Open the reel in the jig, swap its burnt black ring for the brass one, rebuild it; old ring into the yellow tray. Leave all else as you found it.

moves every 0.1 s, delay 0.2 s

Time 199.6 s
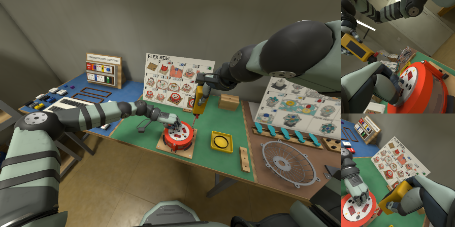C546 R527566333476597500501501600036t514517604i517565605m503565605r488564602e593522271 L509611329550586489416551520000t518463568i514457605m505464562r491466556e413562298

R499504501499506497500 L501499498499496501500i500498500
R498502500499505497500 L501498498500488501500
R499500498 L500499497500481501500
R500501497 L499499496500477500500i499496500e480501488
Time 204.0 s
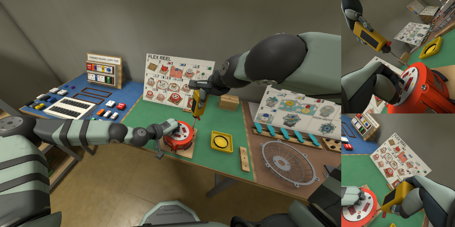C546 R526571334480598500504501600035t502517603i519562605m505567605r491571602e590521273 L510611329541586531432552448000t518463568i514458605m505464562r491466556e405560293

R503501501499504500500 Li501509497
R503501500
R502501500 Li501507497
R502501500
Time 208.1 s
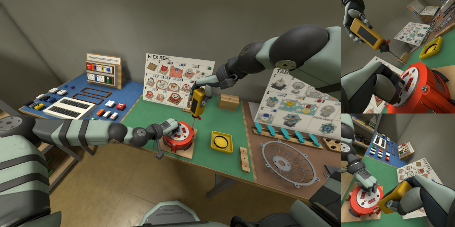C546 R526568332485598486440502580035t517517604i517566605m503565605r489563602e598529273 L509611328541586531432551448000t518463568i514460605m505464562r491466556e404559292

R493491507501518500500
R489495512500518500500
R486498515500518500500e477490511
R484499516500518500500
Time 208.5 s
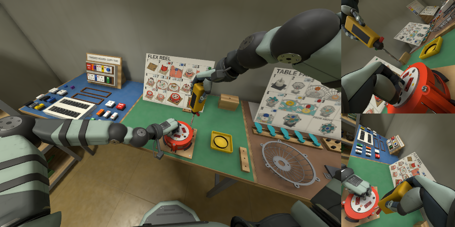C546 R525563334482598491460501592035t516517604i517566605m503565605r489563602e594524272 L509611328541586531432551448000t518463568i514460605m505464562r491466556e404560292

R480499516500518500500
R477498514500518500500
R468499510500516500500
R460499505500513500500
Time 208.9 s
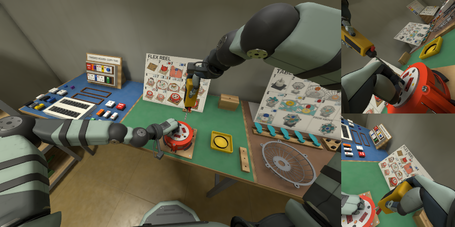C546 R518563341480598495486502599035t516517604i517566605m503565605r489564602e583519276 L509611328541586531432551448000t518463568i514460605m505464562r491466556e405560292

R458502499500508500500
R464505494501504500500
R480506495
R494506498
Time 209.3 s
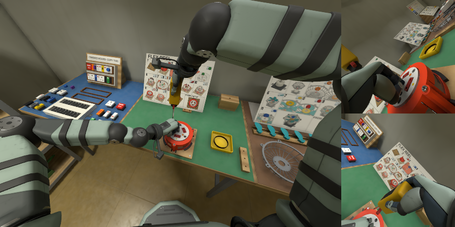C546 R502563344480598499505502600035t516517604i517566605m503565605r489564602e564515280 L510611328541586531432552448000t518463568i514459605m505464562r491466556e405560292

R501504500t500538483
R502502500 Li501507498
hold
hold
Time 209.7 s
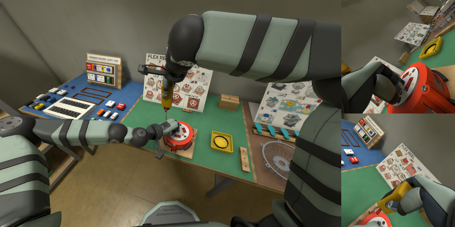C546 R496566343480598500507501600035t516517604i517566605m503565605r489564602e559515281 L509611328541586531432552448000t518463568i514459605m505464562r491466556e405560292

hold
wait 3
R502498499
hold
hold
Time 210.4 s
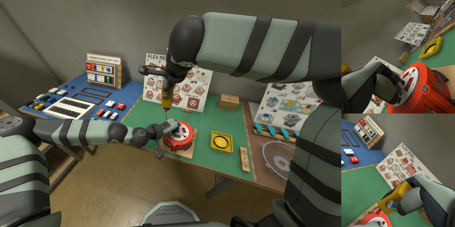C546 R496567343480598500507501600035t516517604i517566605m503565605r489564602e560515281 L509611328541586531432551448000t518463568i515460604m505464562r491466556e405560292

hold
R501499500499500498500
R501499501499499496500
R501499501500499496500t501538483r500493498
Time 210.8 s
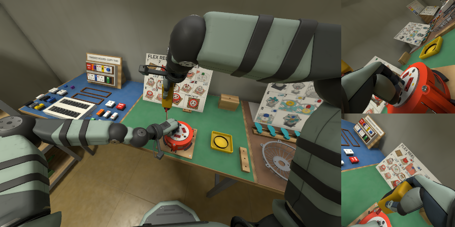C546 R497566343480598500507501600035t516517604i517566605m503565605r489564602e560515281 L509611328541586531432551448000t518463568i515460604m505464562r491466556e405560292

Li500504498
hold
hold
R502502500500500499500
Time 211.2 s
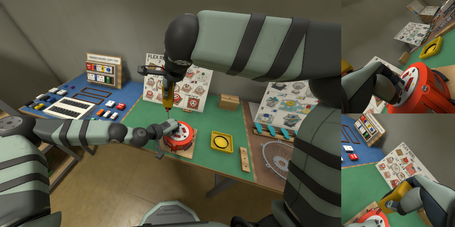C546 R497566343485599499506502600035t517517604i517566605m503565605r488563601e558514280 L510611328541586531432551448000t518463568i515460604m505464562r491466556e405560292

R503505500
hold
R502501500
R501502500500499500500
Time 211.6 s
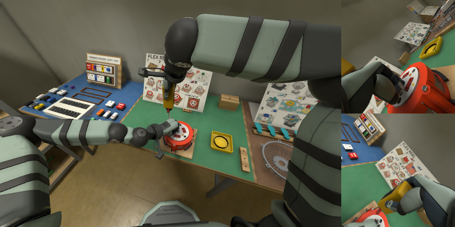C546 R498568343485599499506502600035t517517604i517566605m503565605r488563601e558515281 L510611328541586531432551448000t518463568i515461604m505464562r491466556e405560292

R501505500
R501509499
R501513499
R501513500 Li500503498
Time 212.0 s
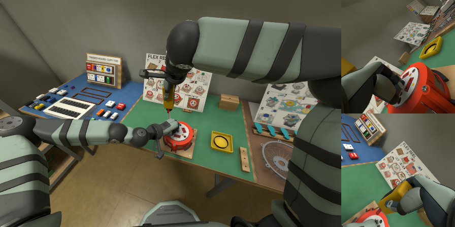C546 R498569344485599499505501600035t518518604i517566605m503565605r488563601e558515281 L509611328541586531432551448000t518463568i515461604m505464562r491466556e405560293

R502513501t499538483r502496500 Li500503498
R502513501 Li500502498
Li500502499
Li500501499
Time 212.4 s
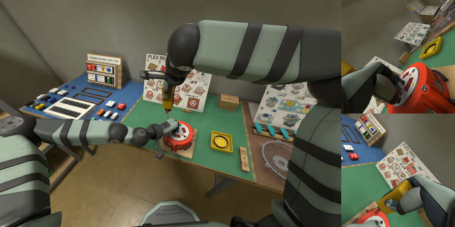C546 R497569344484599500505501600034t520518604i517566605m503564605r489562601e559515282 L509611329541586531432551448000t518463568i514460604m505464562r491466556e405560293

Li500501499
Li500500499
Li500500499
Li500499499
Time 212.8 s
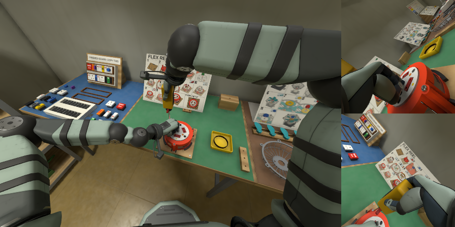C546 R497570344484599501505500600034t521519604i517566605m503564605r490562601e559515283 L509611329541586531432551448000t518463568i514460604m505464562r491466556e405560293

hold
R502512499 Li499499500
Li499498500
Li499498500
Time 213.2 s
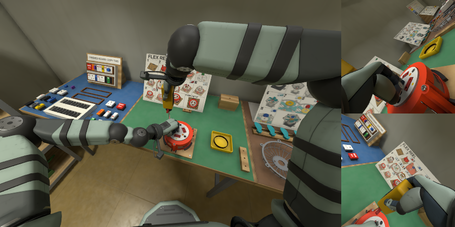C546 R497570344484599501505500600034t521519604i517567605m503564605r490562601e559515283 L509611329541586531431551448000t518463568i514459605m505464562r491466556e405560293

Li499498500
Li499498500
Li499498500
R502511500 Li499498500
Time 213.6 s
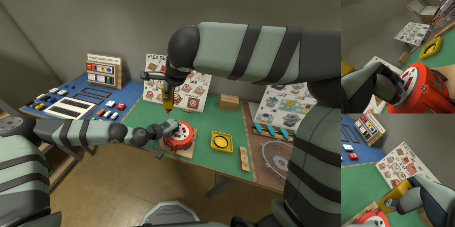C546 R498570344485599501505500600034t521519604i517567605m503564605r490562601e559516283 L509611329541586531431551448000t518463568i514458605m505464562r491466556e405560293

Li499498500
Li499498500
R502511499
Li499498500
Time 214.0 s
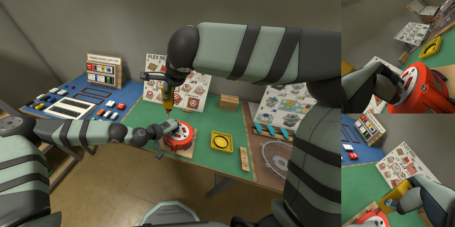C546 R497570344485599500505500600034t521519604i517567605m503565605r490562601e559516283 L509611329541586531431551448000t518463568i514458605m505464562r491466556e405560293

Li499498500
R502511500
Li499497500
Li499497500
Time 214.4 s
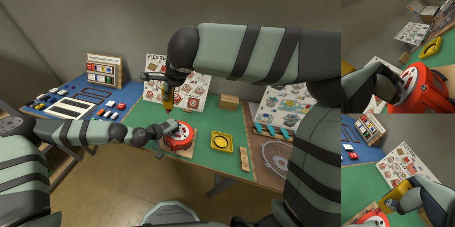C546 R497570344485599501505500600034t521519604i517567605m503565605r490562601e559516283 L509611329541586531431551448000t518463568i514458605m505464562r491466556e405560293

Li499497500
Li499497500
Li499497500
Li499497500
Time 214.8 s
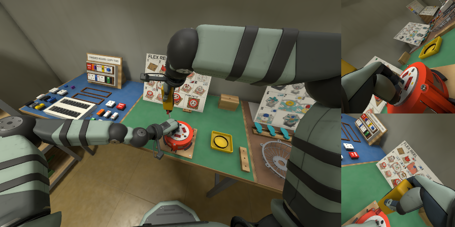C546 R497571344485599500505501600034t521519604i517567605m503565605r490563601e559516283 L509611328541586531431551448000t518463568i514458605m505464562r491466556e405560293

R502507500 Li499497500
Li499497500
Li499497500
Li499497500
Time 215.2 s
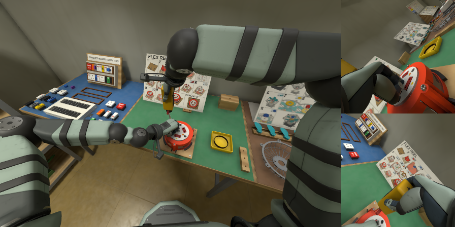C546 R497571344485599500505501600034t521519604i517567605m503565605r490563601e559516283 L509611328541586531431551448000t518463568i514457605m505464562r491466556e405560293

Li499497500
Li499497500
Li499497500
R502503500 Li499497500
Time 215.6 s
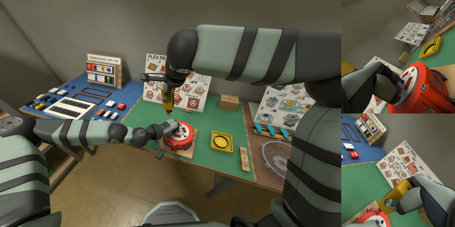C546 R497571344485599500505501600034t521519604i517567605m503565605r490563601e559516283 L509611328541586531431551448000t518463568i514457605m505464562r491466556e405560293

R502500500 Li499497500
R502499500e500502503 Li499497500
Re501503503 Li499497500
hold
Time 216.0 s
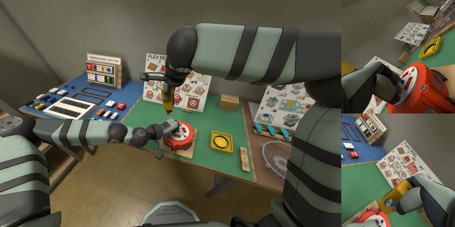C546 R498571344486599499505502600035t521519604i517567605m503565605r490563602e558516282 L509611328541586531431551448000t518463568i514458605m505464562r491466556e405560293

Li499496500
Li499496500
R501505500 Li499496500
R501509500 Li499496500
Li499496500
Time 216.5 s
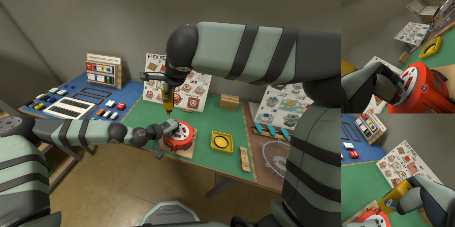C546 R498571344486599499505502600035t520518604i517567605m503565605r490563602e559516283 L509611328541586531431551448000t518463568i514458605m505464562r491466556e405559292

R503509500 Li499497500
Li499497500
Rt498537483 Li499497500
Li499497500
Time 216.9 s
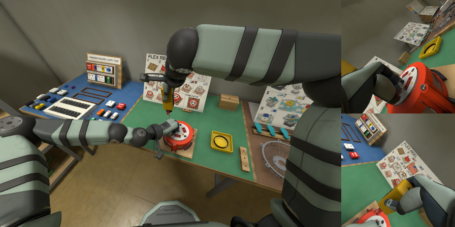C546 R497571344485599500505501600035t521519604i517567605m503565605r490563602e559516284 L509611328541586531431551448000t518463568i514457605m505464562r491466556e405560293

Li499497500
Li499497500
R503507500 Li499497500
R503503500 Li499497500
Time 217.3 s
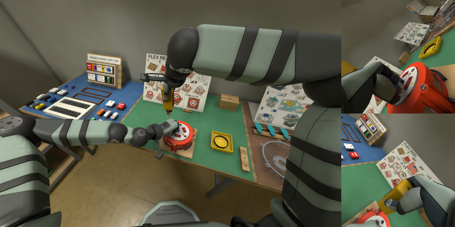C546 R497571344485599500505501600034t521519604i517567605m503565605r490563601e559517284 L509611328541586531431551448000t518463568i514457605m505464562r491466556e405560293

R502499500 Li499498500
R502499500 Li499497500
Li499497500
Li499497500
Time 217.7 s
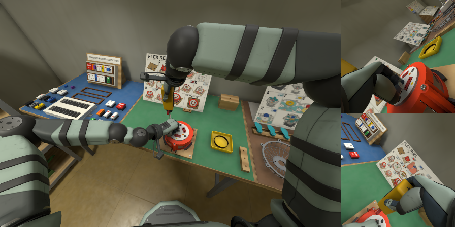C546 R498571344485599499505502600035t521519604i517567605m503565605r490563602e559516283 L509611328541586531431551448000t518463568i514458605m505464562r491466556e405560293

Li499497500
R501500500
R501504500 Li499496500
R501508500 Li499496500
R502509500 Li499496500
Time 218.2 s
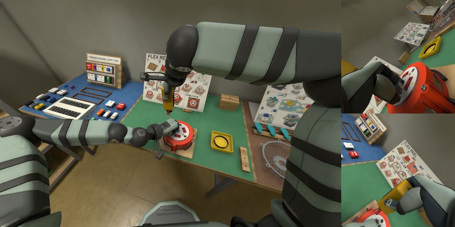C546 R498571344486599499505502600035t521519604i517567605m503565605r490563602e559516283 L509611328541586531431551448000t518463568i514458605m505464562r491466556e405559292

Li499497500
Li499497500
Li499497500
Li499497500
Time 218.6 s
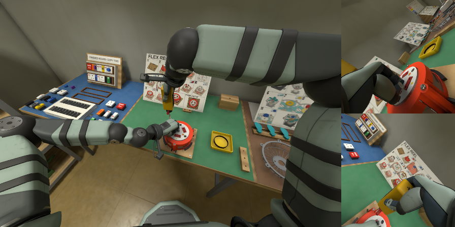C546 R497571344485599500505501600034t521519604i517567605m503565605r490563601e559516284 L509611328541586531431551448000t518463568i514457605m505464562r491466556e405560293

Li499497500
Li499498500
R503507500
R502503500
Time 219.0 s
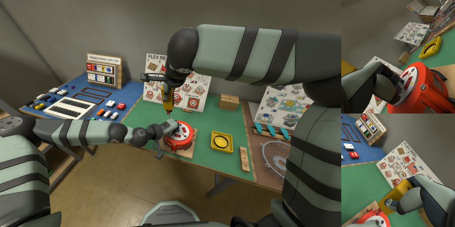C546 R497571344485599500505501600034t521519604i517567605m503565605r490563601e559516284 L509611328541586531431551448000t518463568i514457605m505464562r491466556e405560293

R502499500
R502499500
Li499497500
Li499497500
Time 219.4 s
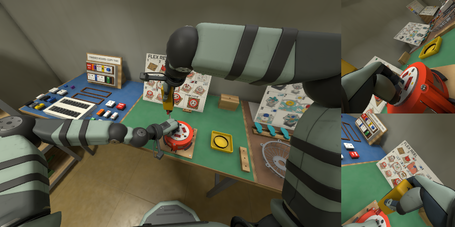C546 R497571344485599499505502600034t521519604i517567605m503565605r490563601e559516283 L509611328541586531431551448000t518463568i514458605m505464562r491466556e405560293

Li499497500
R501500500 Li499497500
R501504500 Li499496500
R501508500 Li499496500
R502509500
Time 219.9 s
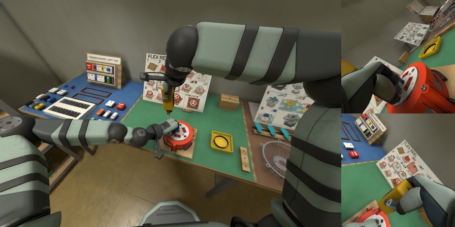C546 R498571344486599499505502600035t521519604i517567605m503565605r490563602e559516283 L509611328541586531431551448000t518463568i514458605m505464562r491466556e405559292

Li499497500
Li499497500
Li499497500
Li499497500
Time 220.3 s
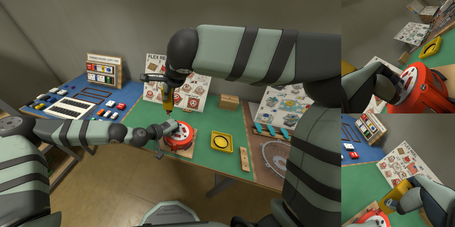C546 R497571344485599500505501600034t521519604i517567605m503565605r490563601e559516284 L509611328541586531431551448000t518463568i514457605m505464562r491466556e405560293

Li499498500
hold
R503507500
R503503500
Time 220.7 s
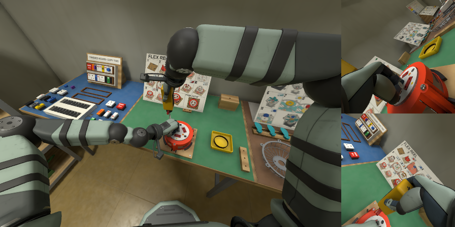C546 R497571344485599500505501600034t521519604i517567605m503565605r490563601e559516284 L509611328541586531431551448000t518463568i514457605m505464562r491466556e405560293

R502499500
R502499500
Rt499537484 Li499497500
Li499497500
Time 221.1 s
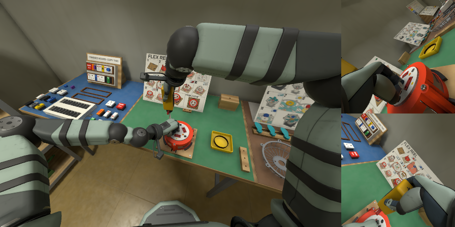C546 R498571344485599499505502600034t521519604i517567605m503565605r490563602e559516283 L509611328541586531431551448000t518463568i514458605m505464562r491466556e405560293

hold
R501499500 Li499497500
R501497500500497500500
R501495500500492500500 Li499496500
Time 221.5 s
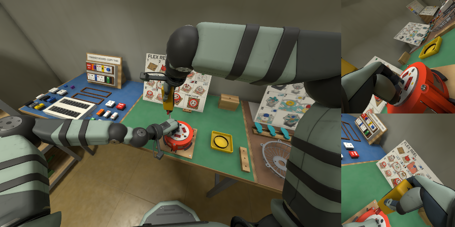C546 R498571344486599499505502600034t521519604i517567605m503565605r490563602e559516283 L509611328541586531431551448000t518463568i514458605m505464562r491466556e405559292

R501495499500489501500
R501496499500488501500
R502497500500492500500
hold
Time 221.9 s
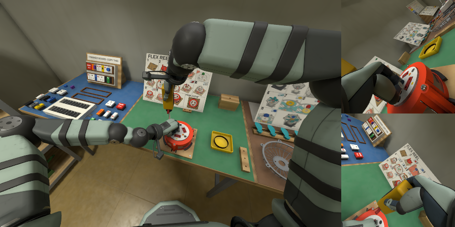C546 R498570343486599497495502600034t521519604i517567605m503565605r490563602e562516282 L509611328541586531431551448000t518463568i514458605m505464562r491466556e405559292

Li499496500
Li499496500
R501498500 Li499496500
R501495500500503500500 Li499496500
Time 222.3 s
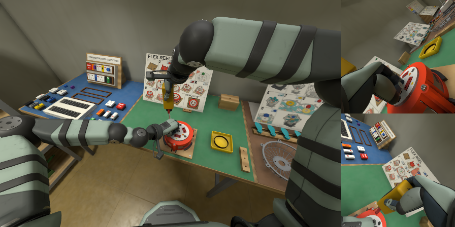C546 R498569343486599496488502599034t521519604i517567605m503565605r490562602e564517283 L509611328541586531431551448000t518463568i514457605m505464562r491466556e405559292

R501493499500506500500 Li499496500
R501494499500510500500 Li499496500
R501495500500512500500 Li499496500
R501497501500509500500 Li499496500
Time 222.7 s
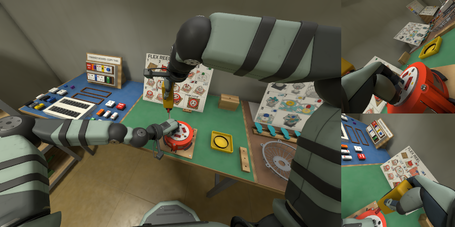C546 R498567343486599497494502600034t521519604i517567605m503565605r490562602e562516282 L509611328541586531431551448000t518463568i514457605m505464562r491466556e405559292

R501499500500504500500 Li499496500
R502499500 Li499497500
hold
hold
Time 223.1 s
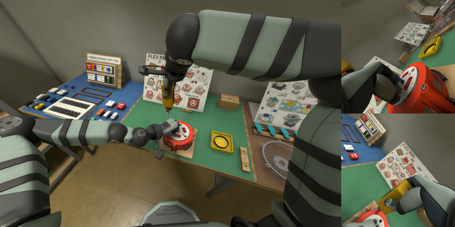C546 R498567344485599499505502600034t521519604i517567605m503565605r490562602e558515281 L509611328541586531431551448000t518463568i514457605m505464562r491466556e405559292

R502502499502495502500
R503505499504491503500
R504504499503493503500
hold
R501502500 Li499496500
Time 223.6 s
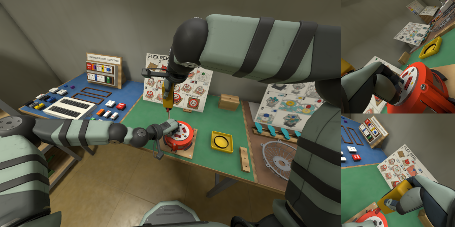C546 R498568343483599500498499600034t521519604i517567605m503565605r490562602e562515281 L510611328541586531431551448000t518463568i514457605m505464562r491466556e405560292

R500505500 Li499496500
R501509500
R502510500
R502508499
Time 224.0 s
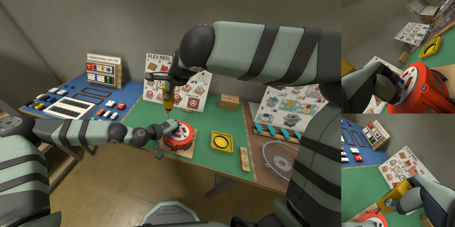C546 R498569343482598501496498600034t521519604i517567605m503565605r490562602e564516282 L509611328541586531431551448000t518463568i514457605m505464562r491466556e405559292

R502507500
hold
R502507501
hold
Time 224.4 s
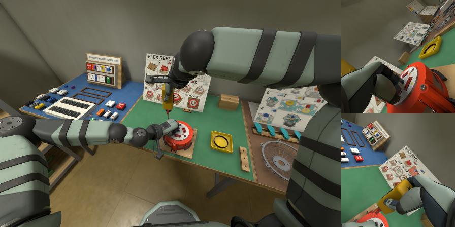C546 R498571344481598502496497600034t522519604i517567605m503564605r490562602e565517283 L509611328541586531431551448000t518463568i514457605m505464562r491466556e405560293

hold
hold
hold
R503508501
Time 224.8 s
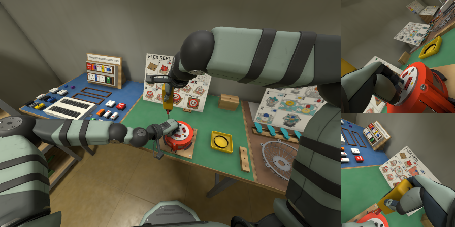C546 R498571344481598502495497600035t521519604i517566605m503565605r490564602e565517283 L509611328541586531431551448000t518463568i514457605m505464562r491466556e405560293

Li500498500
Rt508538483i499479495m500486496r499492499 Li500498500
Li500498500
Rt512539482i498480495m499486496 Li500498500
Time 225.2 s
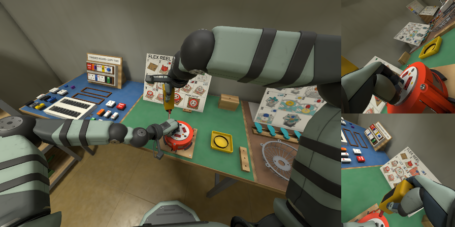C546 R497571344481598501493498600036t511517604i518565605m504567605r491569602e565517284 L509611329541586531431551448000t518463568i514456606m505464562r491466556e405560293

Li500498500
Rt513539482 Li500498500
Li500499500
Rt515540482
R504509501
hold
Li499498500
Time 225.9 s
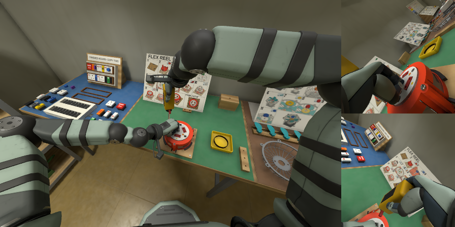C546 R497571344481598501493498600036t513517604i518565605m504567605r490568602e565517283 L509611329541586531431551448000t518463568i514457605m505464562r491466556e405560293

Li499498500
Li499498500
hold
hold
R503510501
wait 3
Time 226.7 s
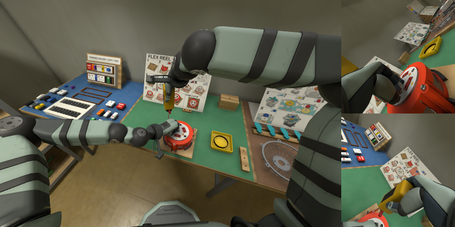C546 R497571344481598501493498600036t514517604i518565605m504567605r490568602e565517283 L509611329541586531431551448000t518463568i514457605m505464562r491466556e405560293

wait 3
Li500498500
Li500498500
Li500498500
Li499498500
Li499498500
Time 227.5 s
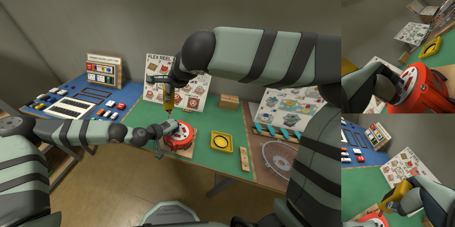C546 R497571344481598501493498600036t515517604i518565605m504566605r490568602e565517283 L509611329541586531431551448000t518463568i514457605m505464562r491466556e405560293

R503506501 Li500498500
R503502501 Li500498500
R503502501 Li500498500
R503502501 Li499498500
Li499498500
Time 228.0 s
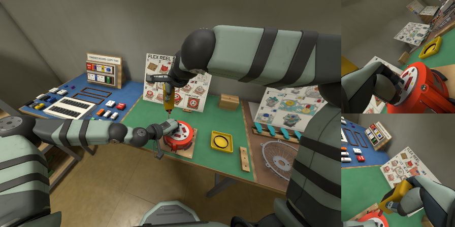C546 R497570343482598500493498600036t515517604i518565605m504566605r490568602e565517283 L509611328541586531431551448000t518463568i514458605m505464562r491466556e405560293

Li499498500
hold
R503499501500501500500
R503496501500498500500
R503496501501493500500e508504503
R502495500501487500500t511539481i498478494m499487496r499492498
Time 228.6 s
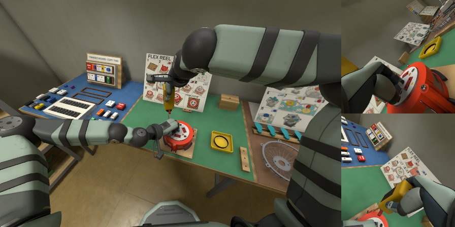C546 R498570343482598499491499600036t516517604i518565605m504566605r490567602e565517283 L509611328541586531431551448000t518463568i514458605m505464562r491466556e405560293

R502495500501484500500
R501494499501483500500
R501493499501484500500 Li499497500
R500492498500486501500t505537483r500496500 Li499496500
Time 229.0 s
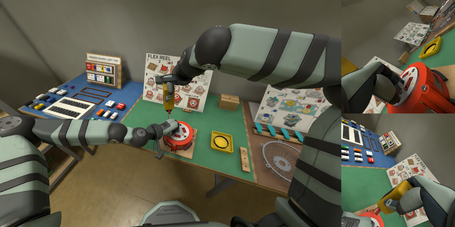C546 R498570343483598496469498595034t522518604i515566605m502564605r489563601e571519283 L509611328541586531431551448000t518463568i514458605m505464562r491466556e405559292

R500492498500492501500 Li499496500
Rt502535483r500497500 Li499496500
Rt496533485m501493498r501497500 Li499496500
Rt492532486r501500500
